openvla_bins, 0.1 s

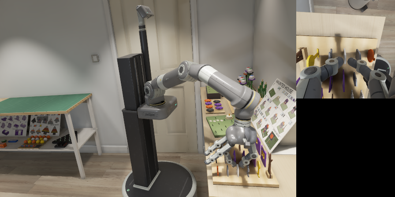R 370 265 899, 4 94 33, -98 -3 21, 9, tips 0 -17 176, 30 124 158, 0 15 178, -30 125 157. Base. Camera 649, -12 -94 -31

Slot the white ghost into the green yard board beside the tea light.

128 129 128 128 128 128 15 128 128 128 128 128 128 128 128 128 128 128 128 128 128 128
